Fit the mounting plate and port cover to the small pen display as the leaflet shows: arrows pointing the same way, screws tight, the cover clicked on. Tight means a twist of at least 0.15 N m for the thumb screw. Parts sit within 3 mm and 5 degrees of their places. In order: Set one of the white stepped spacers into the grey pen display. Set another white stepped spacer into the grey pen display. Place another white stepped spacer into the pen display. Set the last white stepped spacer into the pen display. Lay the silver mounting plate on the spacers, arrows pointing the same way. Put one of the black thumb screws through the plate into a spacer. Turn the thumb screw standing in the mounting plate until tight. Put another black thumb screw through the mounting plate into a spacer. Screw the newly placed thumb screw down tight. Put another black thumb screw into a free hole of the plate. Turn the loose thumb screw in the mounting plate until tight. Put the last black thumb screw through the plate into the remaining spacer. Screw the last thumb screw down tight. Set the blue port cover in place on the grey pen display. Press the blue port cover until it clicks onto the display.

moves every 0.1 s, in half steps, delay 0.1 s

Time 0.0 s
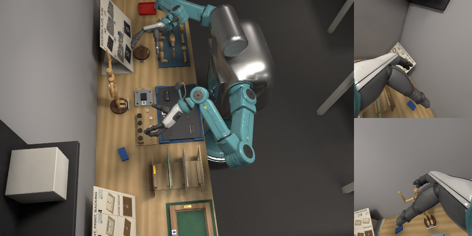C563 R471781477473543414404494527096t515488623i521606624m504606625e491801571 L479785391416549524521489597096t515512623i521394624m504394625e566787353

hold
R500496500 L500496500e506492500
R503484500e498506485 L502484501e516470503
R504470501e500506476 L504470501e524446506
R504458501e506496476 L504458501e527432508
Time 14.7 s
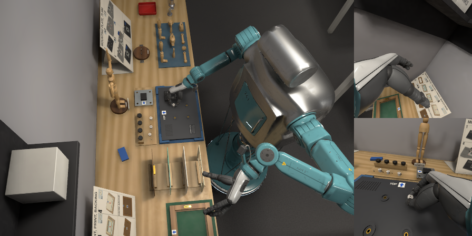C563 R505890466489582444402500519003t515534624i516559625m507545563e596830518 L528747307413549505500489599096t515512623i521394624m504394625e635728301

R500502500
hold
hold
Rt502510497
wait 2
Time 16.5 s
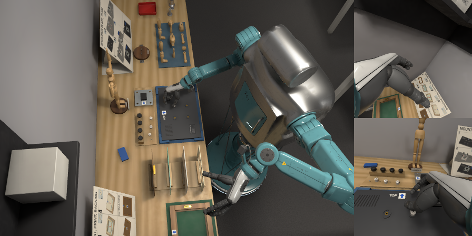C563 R495882461481583447406500535014t515527624i516567625m507543571e594838501 L528747307413549505500489599096t515512623i521394624m504394625e635728301

R438506464503532500500i499500500m500500502e452522434
R444508467503530500500m500500502e452516439
R457508473502522501500m500500502e462510456
R472506483502514501500e474504472
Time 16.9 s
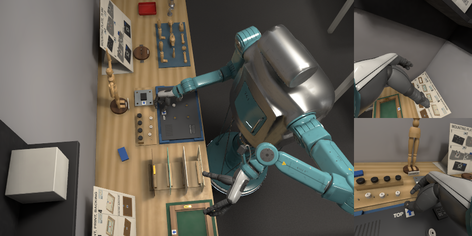C563 R482884454470583454416500555014t515526624i515568625m507543573e585841489 L528747307413549505500489599096t515512623i521394624m504394625e635728301

R487504494500508500500e488502487
hold
hold
hold
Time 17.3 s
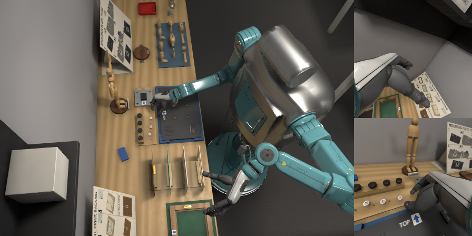C563 R480884453468583455419500559014t515526624i515568625m507543574e583842488 L528747307413549505500489599096t515512623i521394624m504394625e635728301

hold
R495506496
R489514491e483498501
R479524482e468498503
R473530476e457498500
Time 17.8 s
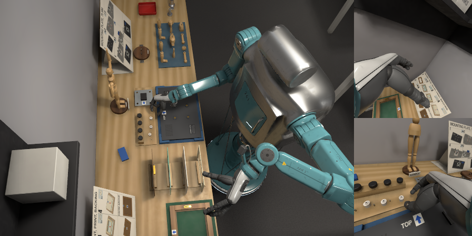C563 R477887451468583455419500559014t515526624i515568625m507543574e580841488 L528747307413549505500489599096t515512623i521394624m504394625e635728301

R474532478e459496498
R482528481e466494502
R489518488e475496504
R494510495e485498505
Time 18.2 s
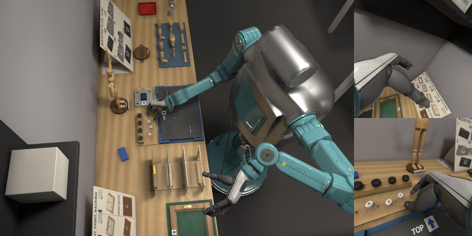C563 R473893447468583455419500559014t515526624i515568625m507543574e572840488 L528747307413549505500489599096t515512623i521394624m504394625e635728301

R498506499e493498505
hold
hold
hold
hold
